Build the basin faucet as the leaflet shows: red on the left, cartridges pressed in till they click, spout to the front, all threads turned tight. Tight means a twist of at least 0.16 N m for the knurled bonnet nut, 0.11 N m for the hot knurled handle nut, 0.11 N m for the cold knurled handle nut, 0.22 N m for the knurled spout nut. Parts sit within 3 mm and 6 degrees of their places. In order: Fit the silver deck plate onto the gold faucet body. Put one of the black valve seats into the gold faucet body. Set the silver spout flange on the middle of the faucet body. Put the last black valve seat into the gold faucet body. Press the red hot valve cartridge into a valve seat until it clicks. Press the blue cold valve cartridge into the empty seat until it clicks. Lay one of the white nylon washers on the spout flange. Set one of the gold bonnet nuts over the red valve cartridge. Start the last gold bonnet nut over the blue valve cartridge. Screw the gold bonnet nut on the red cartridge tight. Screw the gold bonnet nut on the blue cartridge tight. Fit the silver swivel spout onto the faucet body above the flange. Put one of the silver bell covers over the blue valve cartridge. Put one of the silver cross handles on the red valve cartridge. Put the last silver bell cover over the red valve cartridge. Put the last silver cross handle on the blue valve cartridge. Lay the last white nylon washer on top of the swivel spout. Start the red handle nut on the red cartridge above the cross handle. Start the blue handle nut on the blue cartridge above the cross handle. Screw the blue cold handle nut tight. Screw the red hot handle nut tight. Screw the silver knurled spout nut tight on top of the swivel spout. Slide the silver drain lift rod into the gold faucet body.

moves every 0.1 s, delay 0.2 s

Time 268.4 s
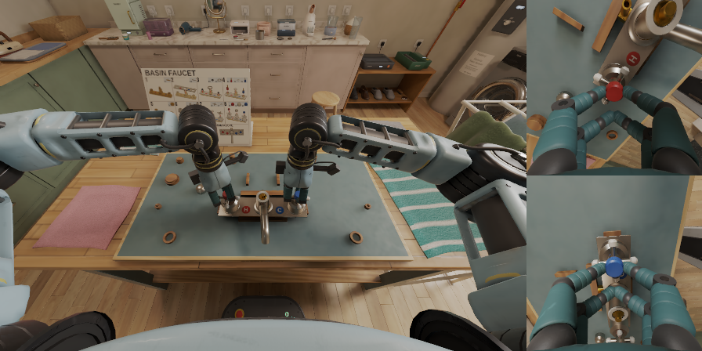C551 R517605321500600500493500400017t518484630i519517631m481506626r481496626e589560298 L467605319500600500549500413017t519517630i519483631m481495626r481504626e396541292 E500551

Rt501528485i499456468r500528478 L498499500500515500500
L498499500500515500500
L498499500500515500500
L498499501500515500500
Ri499456468 L498499501500515500500
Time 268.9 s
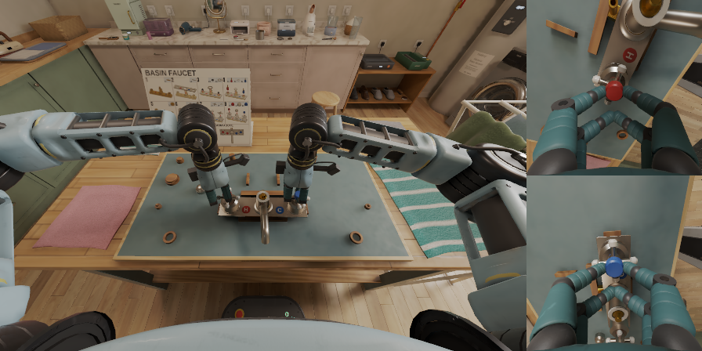C551 R517605321500600500493500400017t518484630i519517631m481506626r481496626e589560298 L467605320500600500533500406017t519517630i519483631m481495626r481504626e396542292 E500551

Ri499456468 L499499501500515500500e500497500
Ri499456468 L499499501500514499500
Ri498456468 L499499500500511499500
Ri498456468 Li501542470
Ri498456468
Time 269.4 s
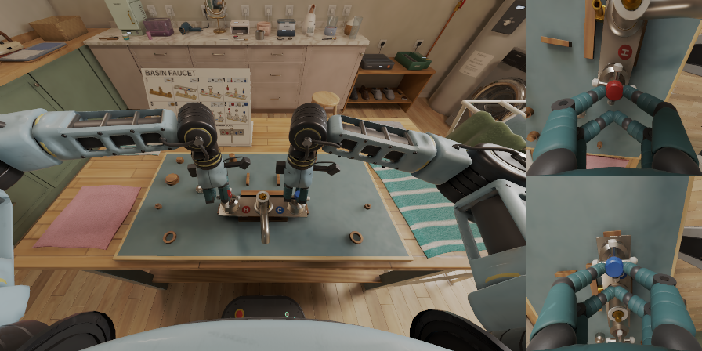C551 R517605321500600500493500400017t517484630i519517631m481506626r481496626e589560299 L467605321500600499512499401017t519517630i519483631m481495626r481504626e396541292 E500551

Ri498456468
Ri498456468
Ri498456467
Rt502528485i498456467 L497499499500503500500t499470483i501544467m500530477r500471477
Ri498456467 L497499500500509500500
Ri498456467 L497499501500514500500
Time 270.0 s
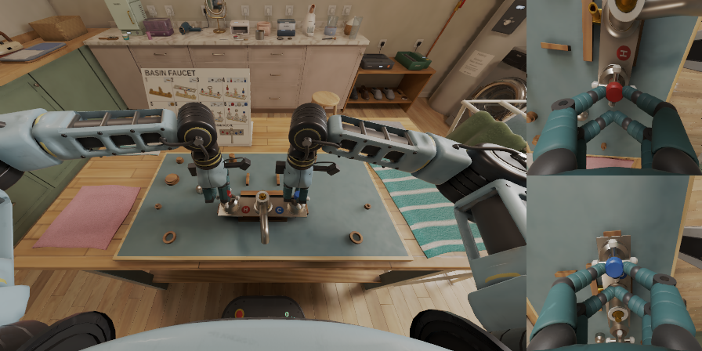C551 R517605321500600500493500400017t517484630i519517631m481506626r481496626e589560298 L467605321500600500510500400017t519516630i519483631m481495626r481504626e396541292 E500551

Ri498456467 L498499501500516500500
Ri498456467 L498499501500517500500
Ri497456467 L498499502500518500500
Ri497456467 L497499502500518500500
Ri497456467 L495499502500517500500t498471484i501543467r500470477
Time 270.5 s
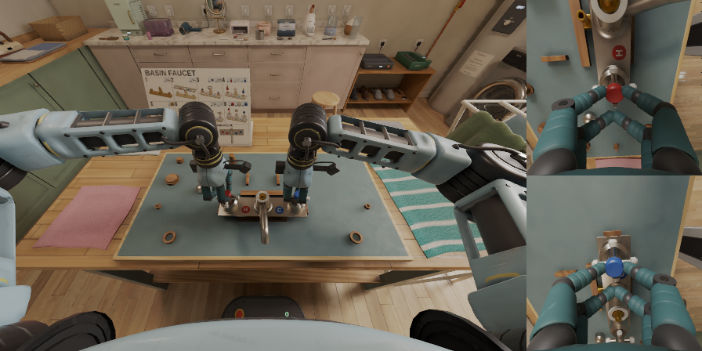C551 R517605321500600500493500400017t518484630i519517631m481506626r481496626e589560299 L467605322500600500487500401015t520516630i519484631m481495626r481504626e396542293 E500551

Ri497456467 L495499502500517500500i501543468
R499498499500501499500i497456467 L495499503500517500500i501543467
Ri497456467 L495499503500518500500
Ri497456467 L494499504501518500500t499472483i500541468r500470476
Ri497456467 L494499504501514500500
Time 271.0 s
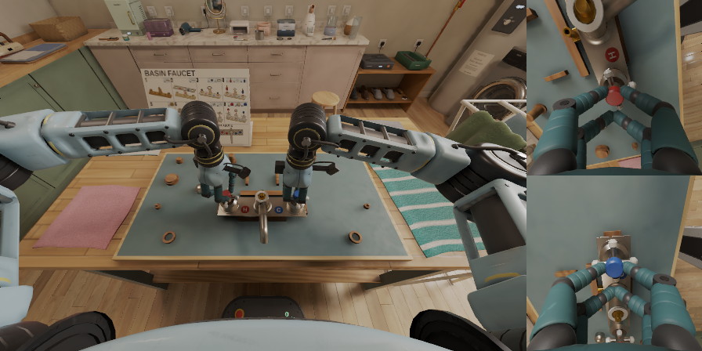C551 R516605321500600500493500400017t518484630i519517631m481506626r481496626e588560299 L468605323500600499462499407012t520514629i519486630m481495626r481504626e396543294 E500551

Ri497456467
Ri497456467 L493499503500504501500
Ri497456467 Lt498474484i500539470
Ri497456467 L491498503
Ri497456467
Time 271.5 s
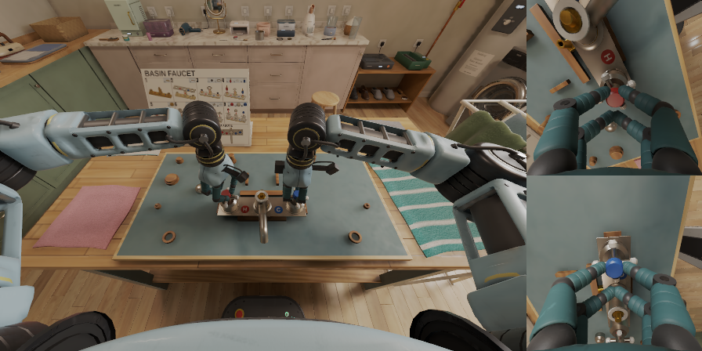C551 R516605322500600500493500400017t519484630i519517631m481506626r481496626e588560299 L468605323500600499450500413008t521513628i519488629m481495626r481504626e397543294 E500551

Ri497456467 L497500499500500500500
Ri497456467
Rt500528486i497456467 L496500500
Ri497456467 Lt498483491i500533474m500532475r500469475
Ri497456467
